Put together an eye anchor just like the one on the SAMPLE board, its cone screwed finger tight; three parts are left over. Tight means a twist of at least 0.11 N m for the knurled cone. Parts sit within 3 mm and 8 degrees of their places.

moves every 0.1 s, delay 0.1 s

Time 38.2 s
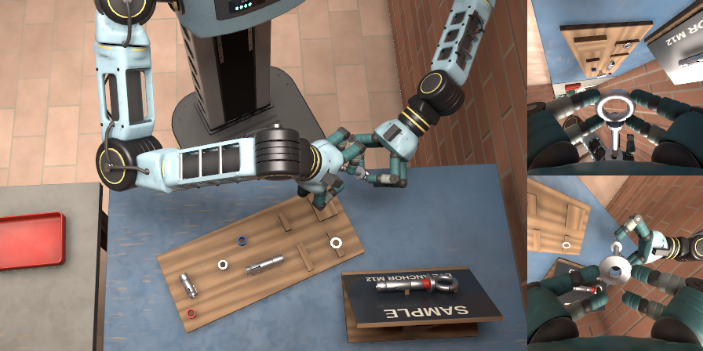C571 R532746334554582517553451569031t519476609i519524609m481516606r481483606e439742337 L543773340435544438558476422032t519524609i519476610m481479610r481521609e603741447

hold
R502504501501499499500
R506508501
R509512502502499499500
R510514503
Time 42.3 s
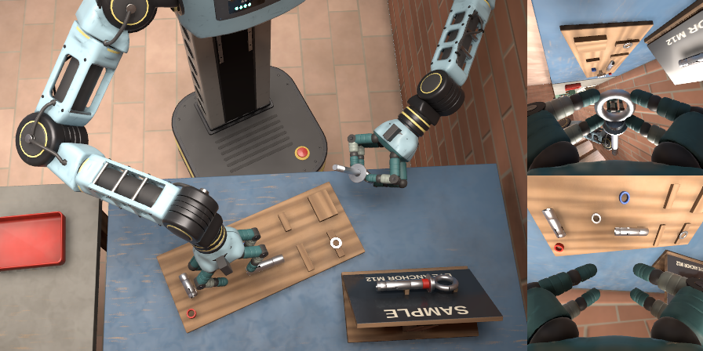C571 R481774292525594476591486539040t519472612i519528613m481527612r481472612e404737346 L543773340435544438558476422032t519524609i519476610m481478610r481521609e603741447

R453537462489517508500
R458536466489515507500
R464534470490513506500
R474530478492509504500
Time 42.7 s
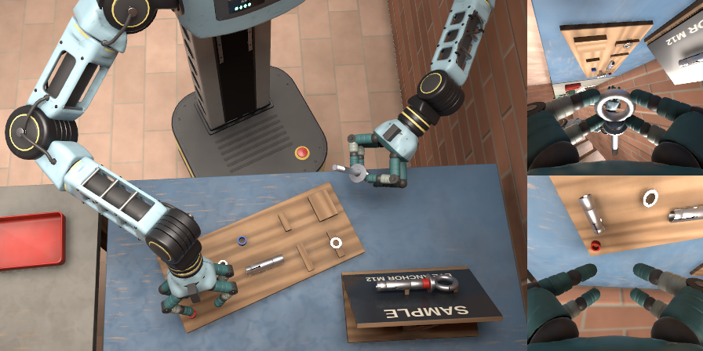C571 R466785280512592462597497523040t519472612i519528613m481527612r481472612e400737349 L543773340435544438558476422032t519524609i519476610m481478610r481521609e603741447

R483525485495506503500
R491517493
Lt500489495m500514492
R499503500
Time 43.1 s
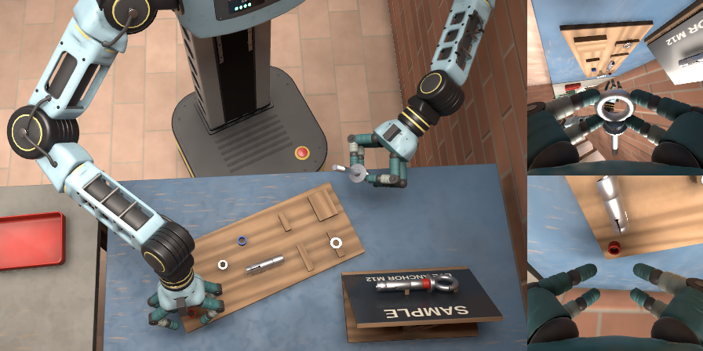C571 R462792276508590458598500518040t519472612i519528613m481527612r481472612e401739350 L543773340435544438558476422032t519524609i519476610m481478610r481521609e603741446

hold
hold
R500508499t500503497i500497497m500498497r500502497
R501517498499500499500
R501524497m500497498
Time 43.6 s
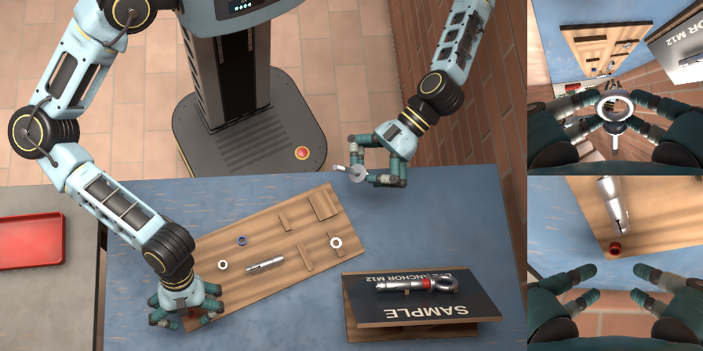C571 R462793275507590458598500518038t519473611i519527611m481527611r481473611e401740350 L543773340435544438558476422032t519524609i519476610m481478610r481521609e603741446

R501525496t500501500i500499500m500499500r500501500
R500522497t500502499i500497499m500497499r500503499
R500518498i500498499m500499499r500502499
R500512499i500497499m500497499r500503499
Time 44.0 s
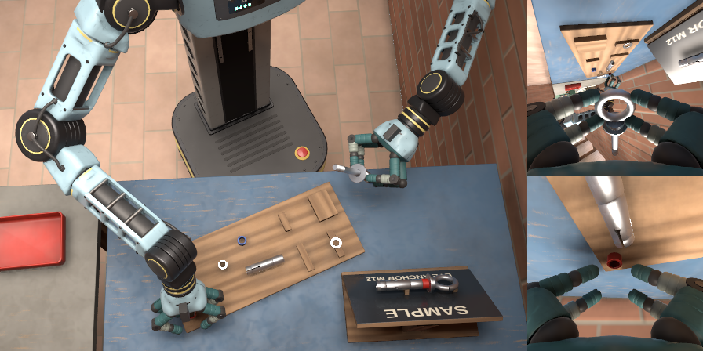C571 R462801274508590457598500518033t519475610i519525610m481524609r481475610e404743351 L543773340435544438558476422032t519524609i519476610m481478610r481521609e603741446

Ri500500499m500499500r500501500
Rm500500501
Rm500501500
Ri500500501
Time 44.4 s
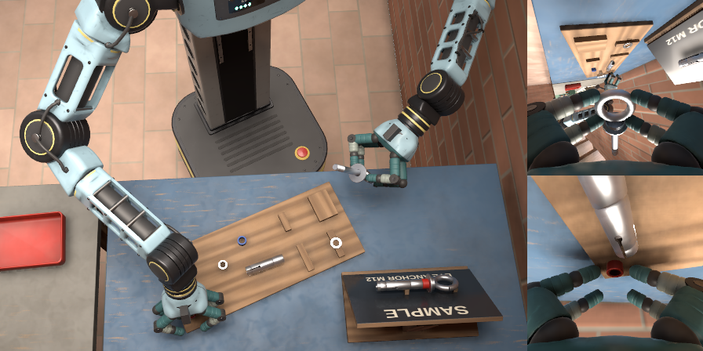C571 R462803273508590457598500518030t519477609i519523609m481524609r481477609e404743351 L543773340435544438558476422032t519524609i519476610m481478610r481521609e603741446

Rt500500501
Rt500504501i500491501m500495500r500505500
Ri500495500
Rt500505500i500495500r500505500
Rt500505500i500495500m500495500r500505500
Rt500505500m500495500r500505500
